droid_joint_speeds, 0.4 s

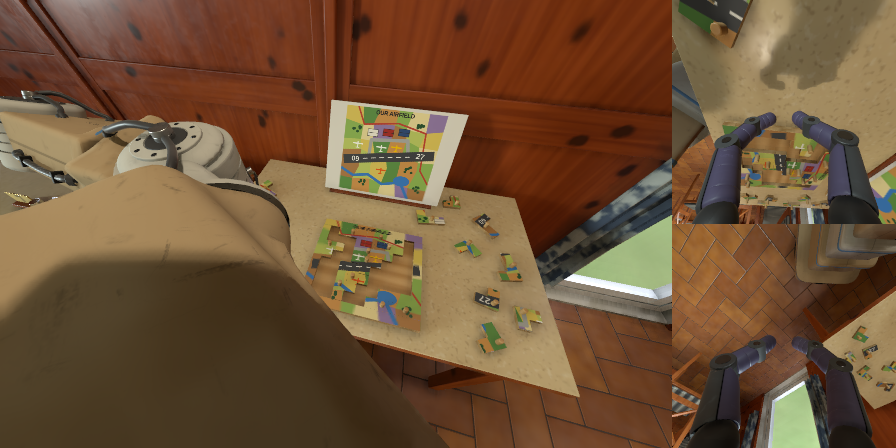R joints 142 49 -121 120 -84 32 63, 320 -341 318, 0 0 -100, 0 100 0, 18, tips 0 -17 146, 0 17 147. L joints 93 129 -119 138 -61 -14 -32, 95 451 79, 16 -14 -98, 56 83 -2, 18, tips 0 18 146, 0 -17 146. Torso joints 530. Base. Head 59 51. Camera 55 67 613, 32 54 -78, 86 -51 0

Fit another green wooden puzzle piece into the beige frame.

[-0.01, 0.00, 0.00, 0.00, 0.01, -0.01, 0.00, 0.86, 0.000, 0.000, 0.000, 0.000, 0.000, 0.000, -0.68, 0.65, -0.39, -0.17, 0.93, 0.32, -1.30, 0.86, 0.000, 0.000, 0.000, 0.000, 0.000, 0.000, 0.002, 0.000, 0.000, 0.000, 0.00, 0.00]
